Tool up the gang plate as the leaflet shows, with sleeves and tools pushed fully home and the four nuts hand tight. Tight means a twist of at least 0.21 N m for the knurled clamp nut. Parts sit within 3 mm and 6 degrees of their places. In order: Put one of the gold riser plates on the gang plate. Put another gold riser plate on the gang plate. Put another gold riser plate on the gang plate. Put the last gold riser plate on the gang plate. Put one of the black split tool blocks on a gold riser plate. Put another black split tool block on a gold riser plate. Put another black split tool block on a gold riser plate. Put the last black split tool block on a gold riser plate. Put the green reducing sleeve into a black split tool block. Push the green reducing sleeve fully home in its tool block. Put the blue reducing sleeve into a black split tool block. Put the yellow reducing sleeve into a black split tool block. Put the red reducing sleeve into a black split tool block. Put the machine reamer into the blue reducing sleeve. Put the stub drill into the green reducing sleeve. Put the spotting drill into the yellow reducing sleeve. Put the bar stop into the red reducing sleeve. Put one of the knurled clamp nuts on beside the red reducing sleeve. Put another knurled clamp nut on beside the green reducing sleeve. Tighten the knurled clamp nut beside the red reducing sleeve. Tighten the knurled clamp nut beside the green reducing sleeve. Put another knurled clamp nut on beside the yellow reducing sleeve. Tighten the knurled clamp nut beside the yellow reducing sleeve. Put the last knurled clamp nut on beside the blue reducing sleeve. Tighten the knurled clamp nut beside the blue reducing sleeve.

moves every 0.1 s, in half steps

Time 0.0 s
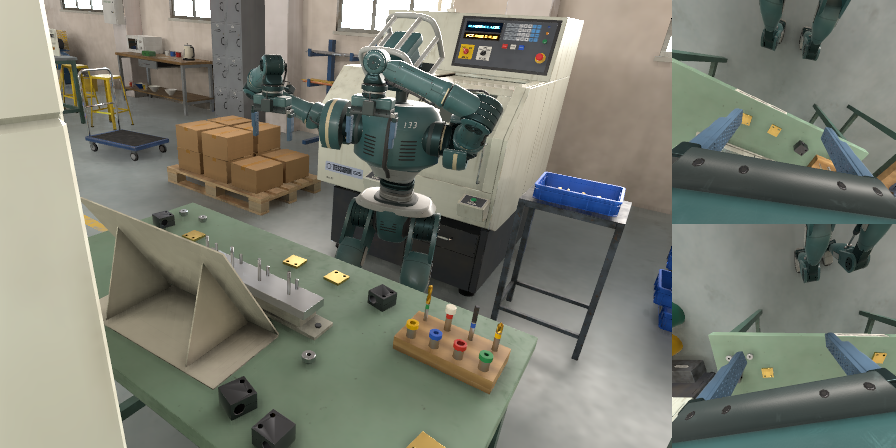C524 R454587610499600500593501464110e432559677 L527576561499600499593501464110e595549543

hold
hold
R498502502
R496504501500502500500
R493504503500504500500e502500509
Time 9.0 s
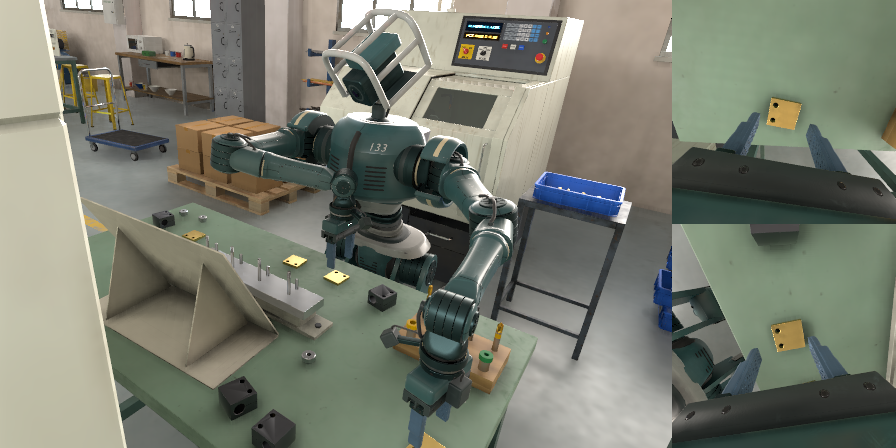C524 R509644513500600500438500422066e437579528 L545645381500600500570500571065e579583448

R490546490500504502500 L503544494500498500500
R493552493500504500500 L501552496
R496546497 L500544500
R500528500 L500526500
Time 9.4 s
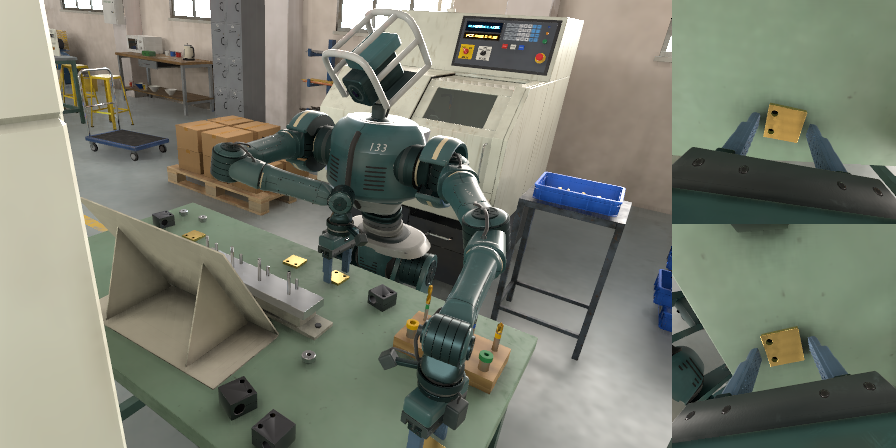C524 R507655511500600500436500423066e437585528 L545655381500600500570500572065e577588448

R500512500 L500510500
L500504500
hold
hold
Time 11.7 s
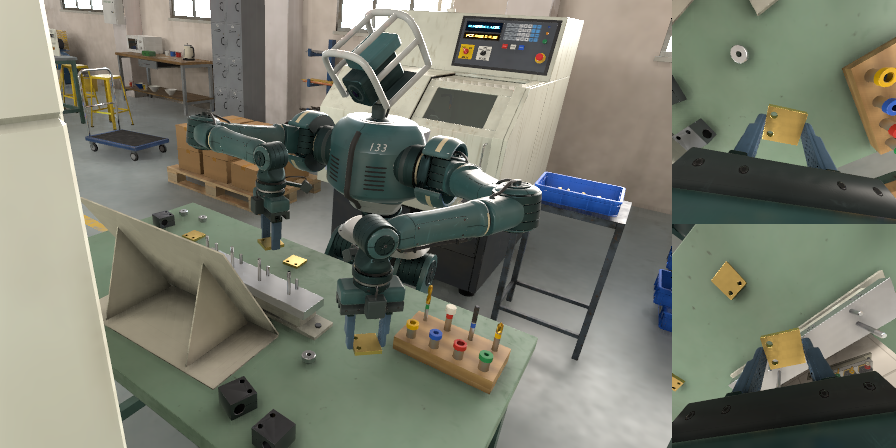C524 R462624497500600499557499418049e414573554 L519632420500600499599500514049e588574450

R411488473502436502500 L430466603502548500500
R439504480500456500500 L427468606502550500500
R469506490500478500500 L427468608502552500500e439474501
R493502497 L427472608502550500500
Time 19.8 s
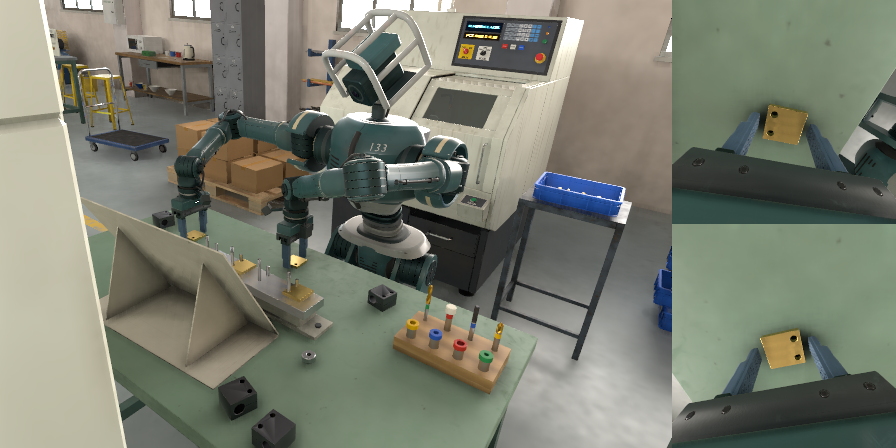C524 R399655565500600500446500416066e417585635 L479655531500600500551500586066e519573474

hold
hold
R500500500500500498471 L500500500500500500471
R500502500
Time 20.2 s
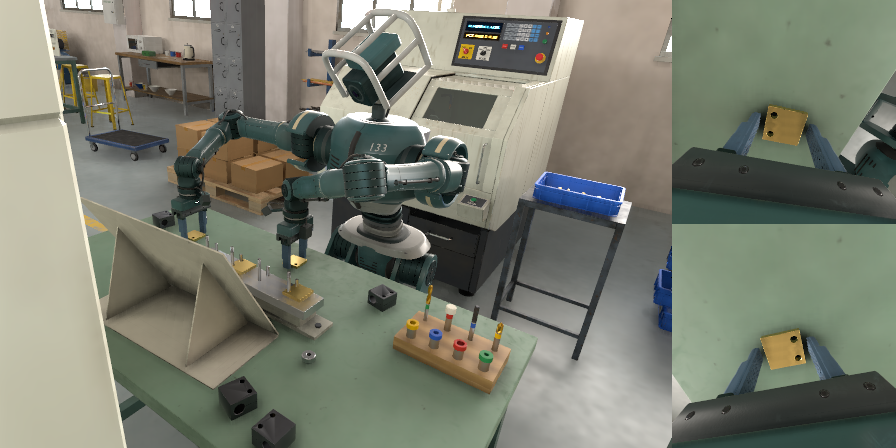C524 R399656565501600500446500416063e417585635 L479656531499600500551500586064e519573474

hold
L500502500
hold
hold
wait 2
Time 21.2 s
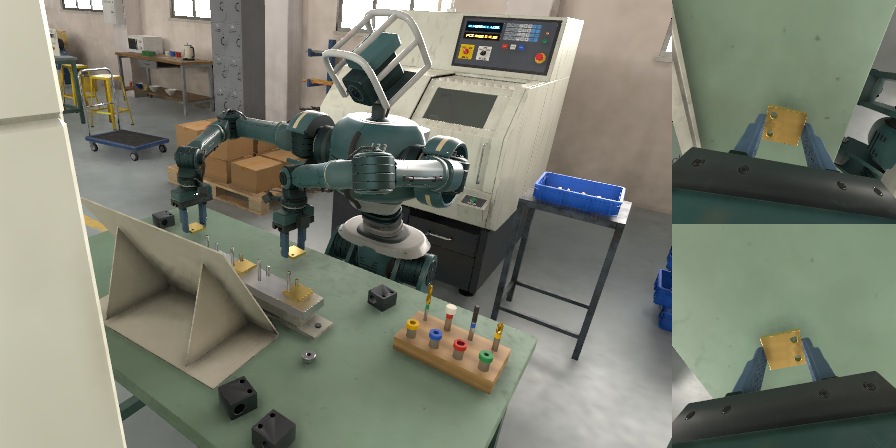C524 R402645559501600500431500428049e416584633 L477644525499600499572501570049e522569471

R543424423502570500500 L479414415500590500500
R546428417500574500500e461484424 L478420408500592498500e530488481
R549434412500578500500e464476412 L478426402500594500500e546488470
R549438410500580500500e467472402 L477432396502596500500e544490474
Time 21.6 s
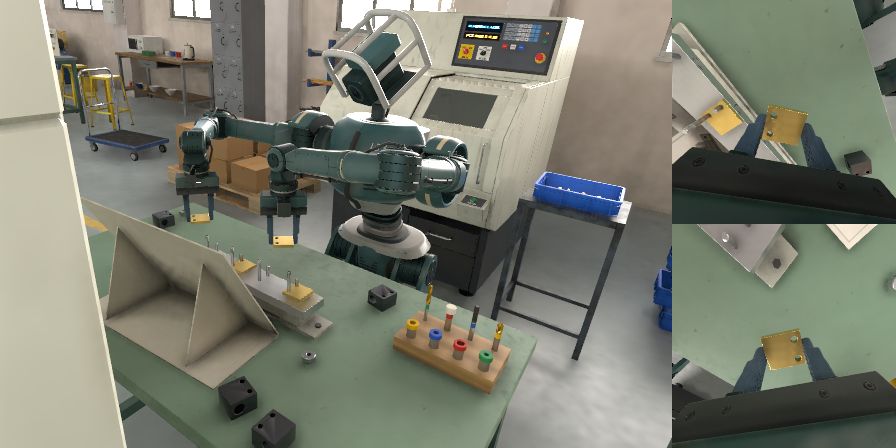C524 R412630541501600500403501476049e408581617 L473626504499600500600501507049e534565463

R555444404500580500500e475472394 L476446392500596500500
R555448400500580502500e483470385 L476460392500594500500
R558460399500580502500e493468383 L482490413500574500500
R558474399498580500500 L488520445498548502500
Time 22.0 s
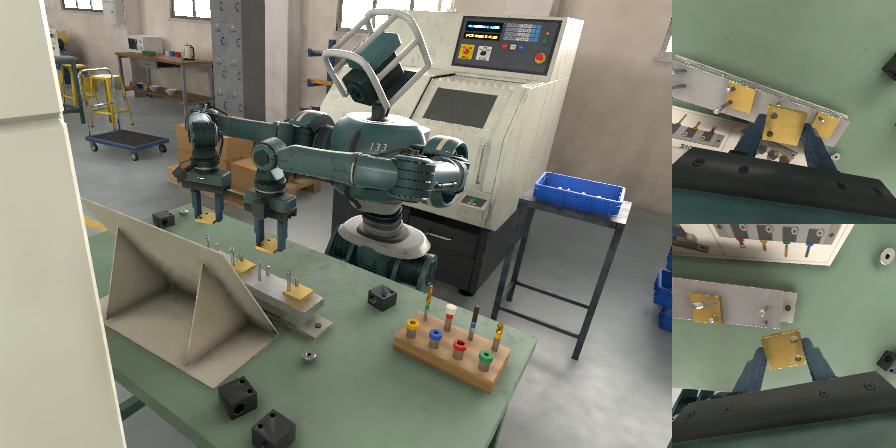C524 R423620521500600500404500529049e405574592 L469620485500600501588500452049e539566459

R545498421498564500500 L493524474498526502500
R530520449498540500500 L497510493
R515522476498520500500
hold
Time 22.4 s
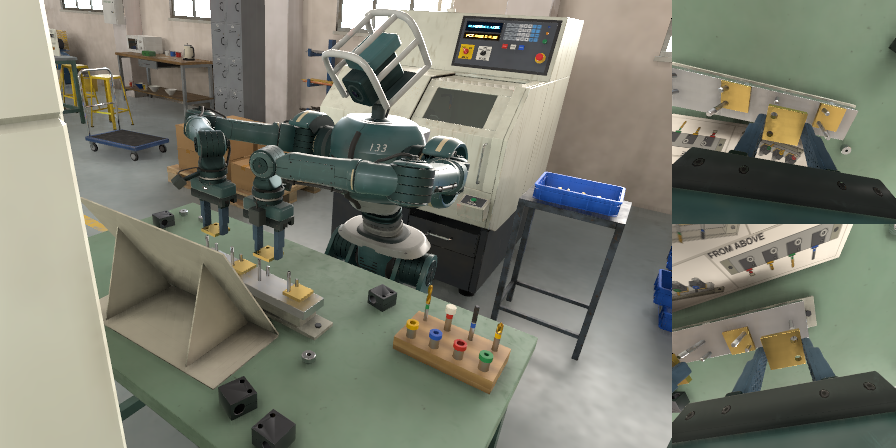C524 R430622508501600500420501559049e406573578 L468623481499600500582500443049e539569459

R500502500500502500500
hold
hold
R498502500501498492500 L500500500501500492500
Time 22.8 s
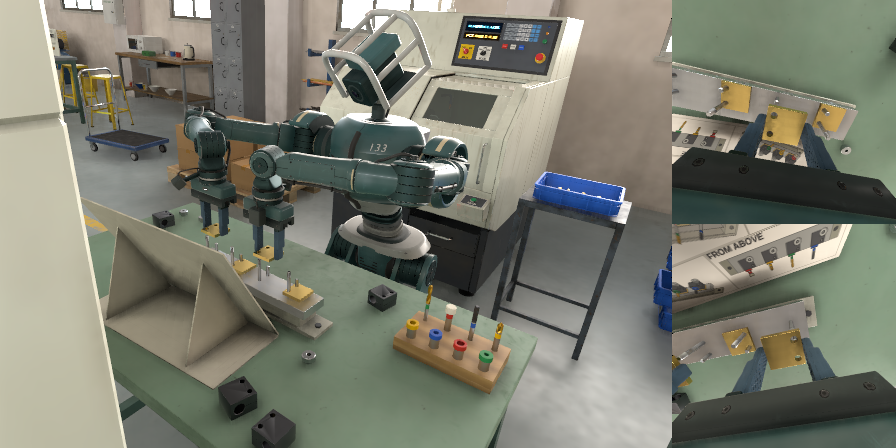C524 R430623508501600500420501560049e406574578 L468623481499600500582500443049e539569459

R496506499501500484500 L500504500503500482500
R496510499501500486500 L500510502503500486500
R500512500 L500512502
R502514500 L500514500
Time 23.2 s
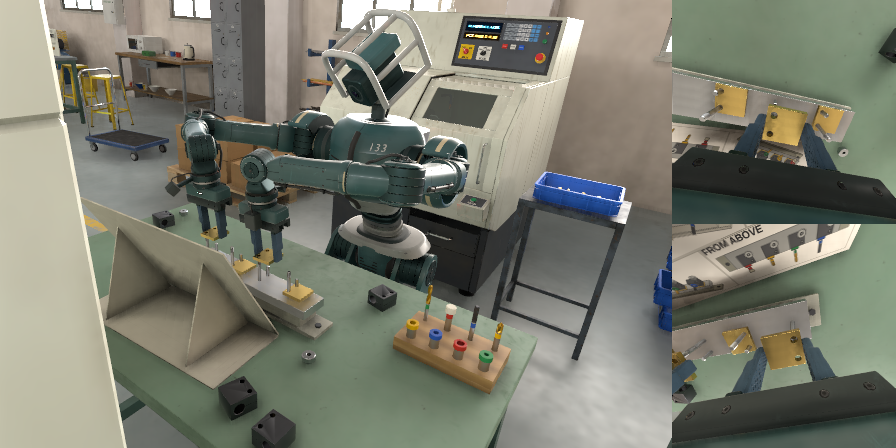C524 R430625508509600500420507559049e405576579 L468625481508600501582494443049e536570460

R498514500 L498516500
R496516499 L498516500
R498516500 L498516500
R500516500499500508500 L500516500499500508500
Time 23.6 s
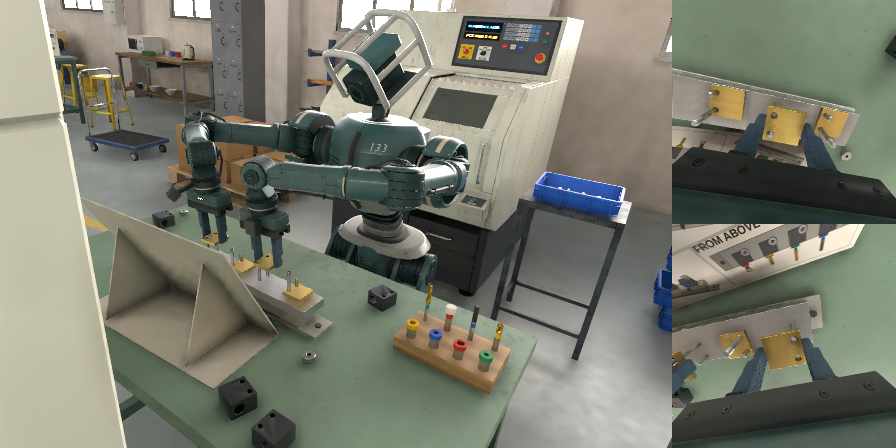C524 R429629508508600500420506559049e405577579 L468629481507600501582495443049e535572460

R502514500497500518500 L502514500497500516500
R502508500497500514500 L502508502499500514500
hold
L500498500500500500500
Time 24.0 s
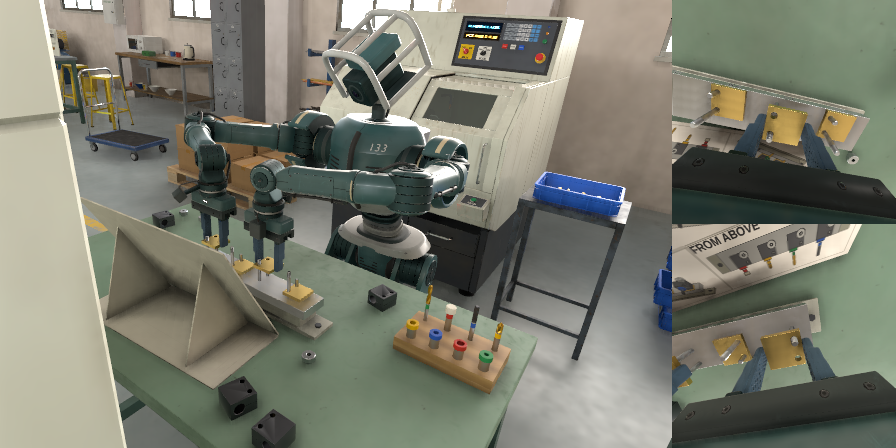C524 R430631508500600499420501559049e405577579 L468631481499600500582501443049e539573458

hold
L502500500
R500514500 L502514500
R502534500 L500532500
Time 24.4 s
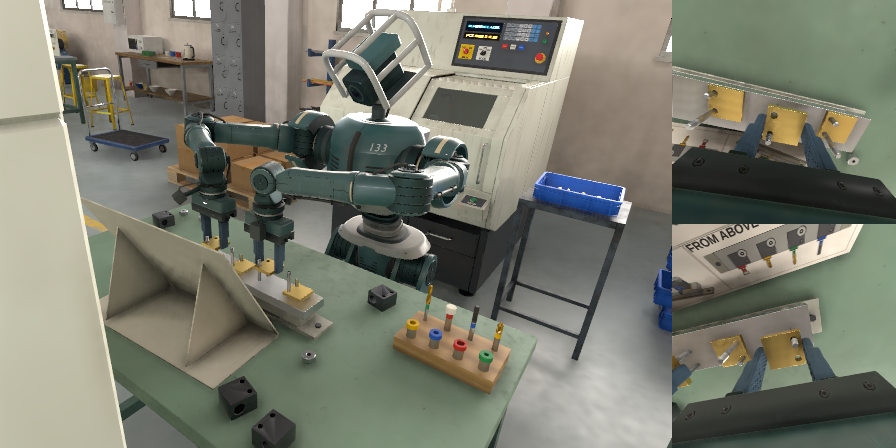C524 R430633508501600499420501559049e405578578 L468633481500600500582500443049e539573458

R502540500 L500540500
R500534500 L500536500
R500522500 L502522500
R500510500 L500510500
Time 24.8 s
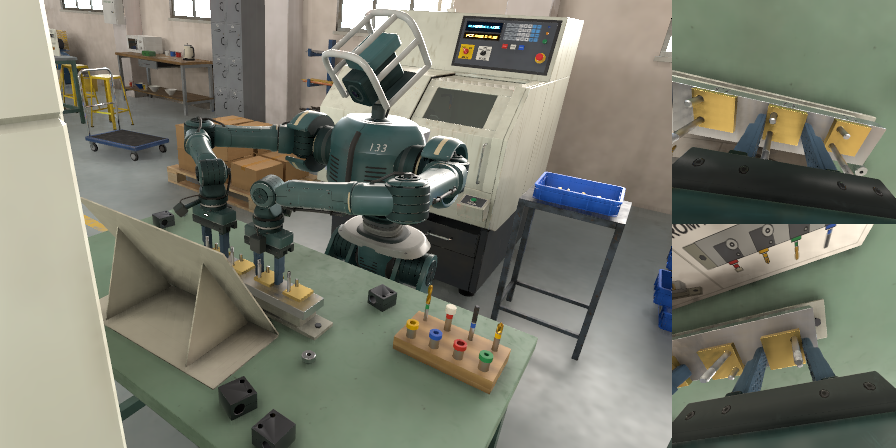C524 R430640508501600499420501560049e405581578 L468639481500600500582500443049e539577458

hold
R500502500500500500517 L500502500500500500517
R500500500
hold
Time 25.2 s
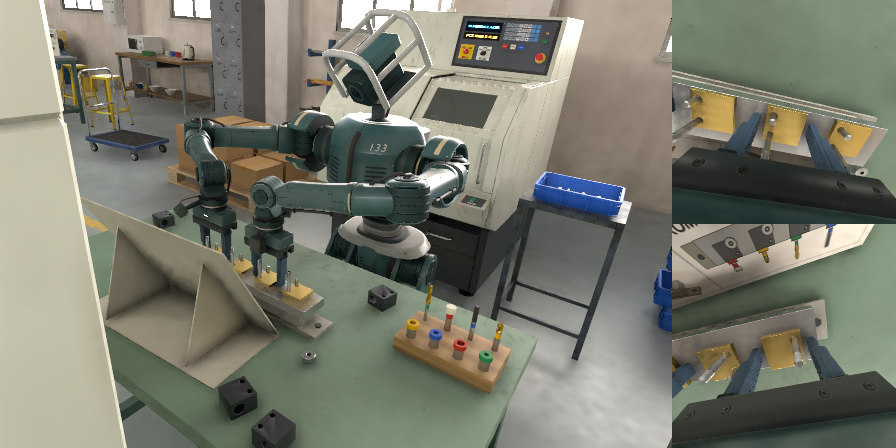C524 R430640508501600499420501560066e405581578 L468640481500600500582500443066e539577458

hold
hold
hold
R500470500e502480498 L500464500
R497442504 L500428500e506456503
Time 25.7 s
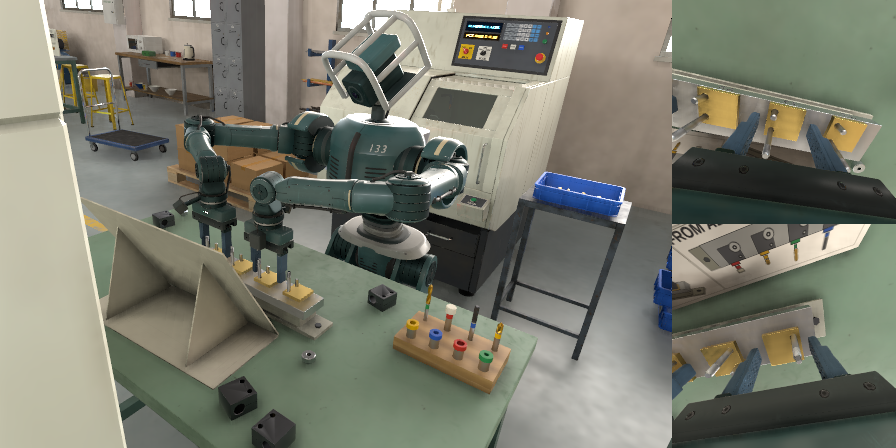C524 R430638508501600499420501560066e405579578 L468637481500600500582500443066e539576458

R487442516500494502500 L503410496e507448503
R471458535500484500500 L507412487500494500500
R447476563502468500500 L524432460503472505500
R427488586502454500500 L543452433506448509500
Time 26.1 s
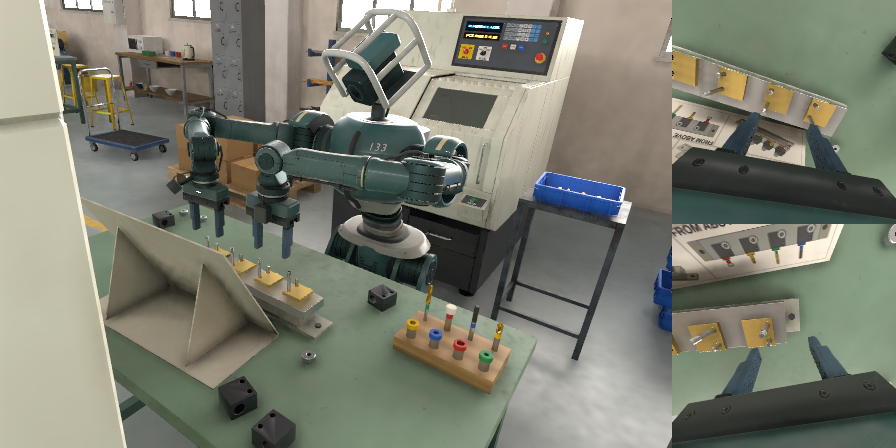C524 R421628519500600499410500544066e405576588 L472618475497600501589504455066e544567457

R419496597500446500500 L554476408510426512500
R418504601500444500500 L555498390510412512500
R418510599502444500500 L546520383510406510500
R416514598502444500500 L537532379510400510500
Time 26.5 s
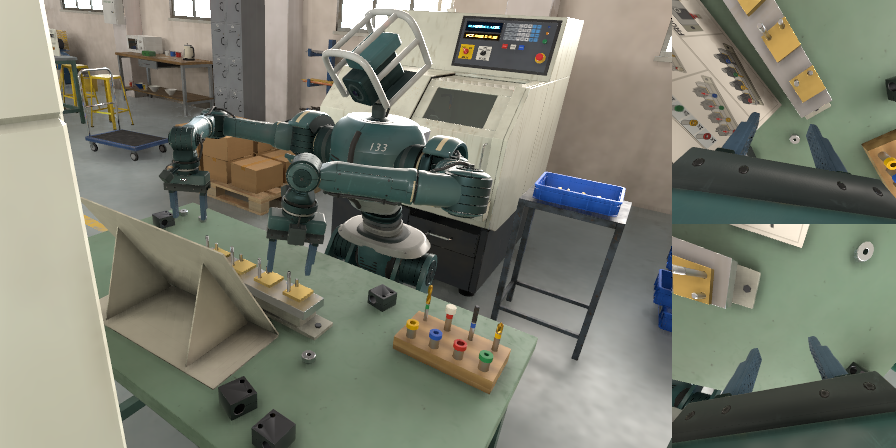C524 R405628538500600499400500509066e407580613 L482618454487599503598513513066e564569450

R416516598502444500500 L523538378508398510500
R416518600502442500500 L513538378506396509500e521514496
R416522598502442500500 L500538380506396509500e500510500
R419526597502444500500 L489536384506396511500
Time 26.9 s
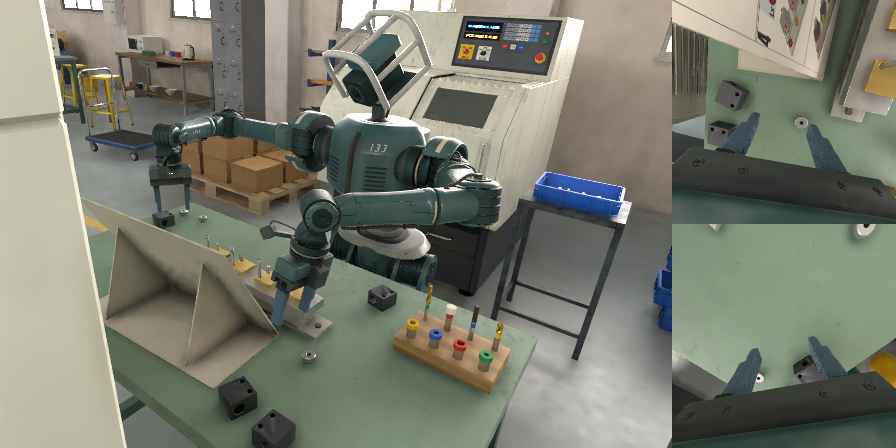C524 R387633561501600499406500466066e414583630 L485626427479598496559516579066e569573449

R419532595500444500500 L480536390506396513500
R424536590500446500500 L475534394503398517500
R442538571502460500500 L472530397502398521500
R461536548502474500500 L472528401502398523500
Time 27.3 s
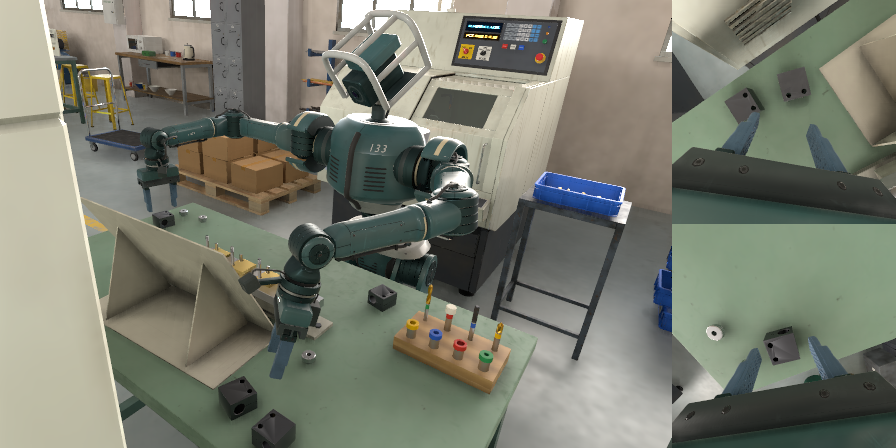C524 R371641581501600500426501433066e419585637 L480634401474595480472512595066e560578450

R481522523 L480530403501400527500
R495508507500496500500 L493530409499408528500
L511528433500432524500
L520524457499458516500
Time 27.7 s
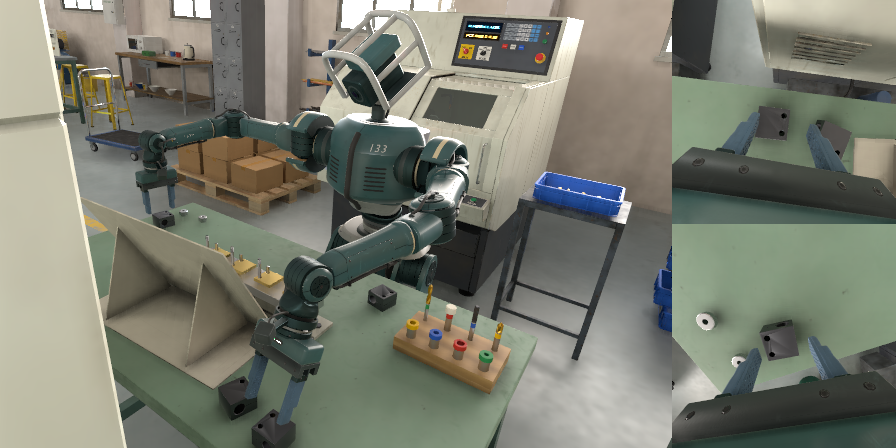C524 R369643583501600500429501430066e419585637 L481641384474590466422501562066e551584452

L516512479499480508500
L505504495498494502500
hold
hold
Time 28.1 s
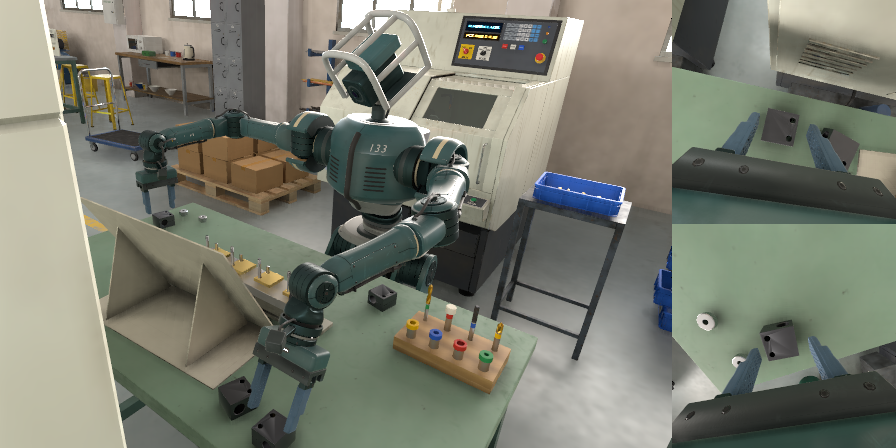C524 R369643583501600500429501430066e419585637 L482642382474590464418500558066e552585451

hold
hold
L498500502
R500500498
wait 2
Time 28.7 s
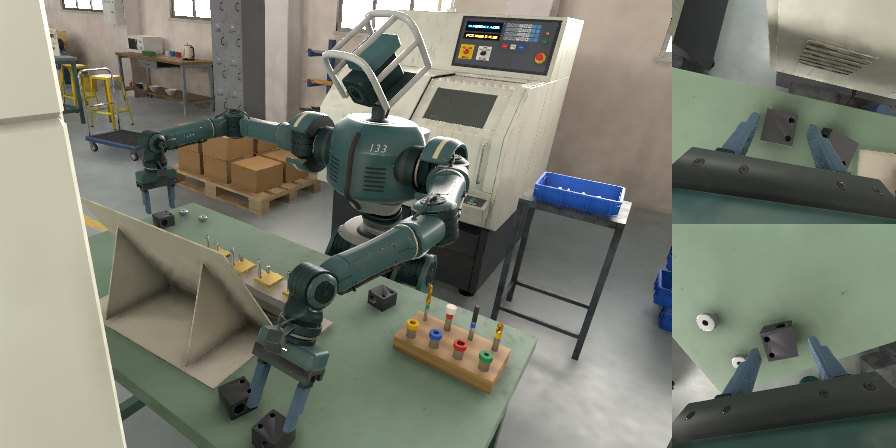C524 R369643583501600500429501430066e419585637 L482642382474590464419500558066e552585451

hold
R503520507500502500500 L502516498
R506538511 L503534496500502500500
R504542509500502502500 L502540498
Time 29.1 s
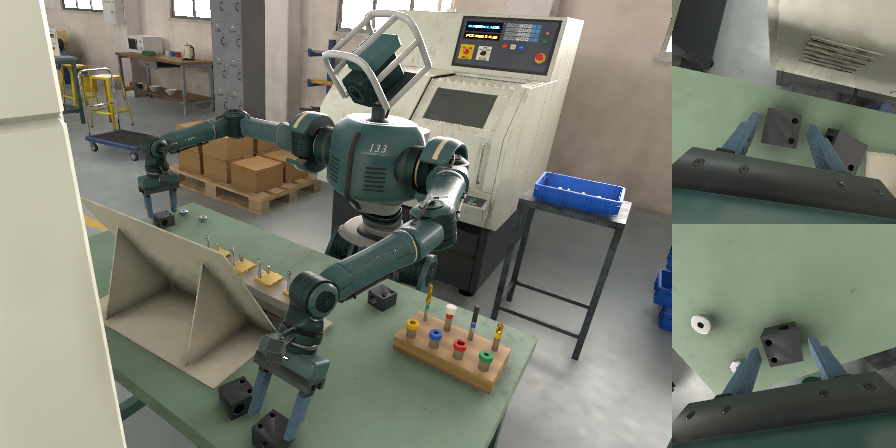C524 R370648584501600500428500431066e420585638 L483647382474590464419500559066e552587452

R502536502 L500534500
R502522500500500500500 L502520500
R500508500
hold
